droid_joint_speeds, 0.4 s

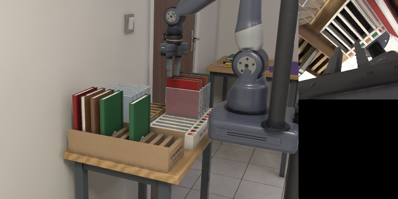R joints 3 10 113 -1 56 24, 360 -16 260, 0 -1 -100, -45 -89 1, 28. Torso joints 541. Base. Camera -142 1338 564, 39 -88 -28, -91 -41 2

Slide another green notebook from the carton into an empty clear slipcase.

[-0.81, 0.21, -0.20, 0.00, 0.00, 2.01, 0.74, 0.000, 0.000, 0.000, 0.000]
